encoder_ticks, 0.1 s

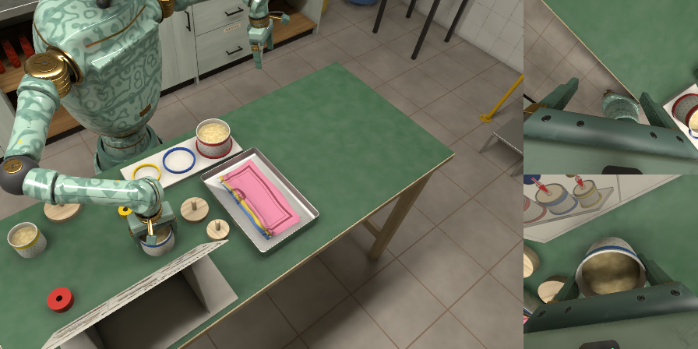R joints 87 62 -85 93 -128 102 -147, 511 -384 877, -1 -1 -100, -56 -83 1, 92. L joints 82 67 -55 121 132 -131 -73, 450 330 1016, 18 3 -98, 17 -99 0, 110. Torso joints 274. Base. Camera 997 -743 1905, -26 54 -80, 87 49 5
3043,2754,1084,3103,589,3213,373,92,2987,2814,1420,3427,3552,554,1219,110,274,0,0,2048

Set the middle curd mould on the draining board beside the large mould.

3064,2759,1083,3115,587,3237,368,86,2986,2816,1420,3428,3552,555,1218,110,274,0,0,2048
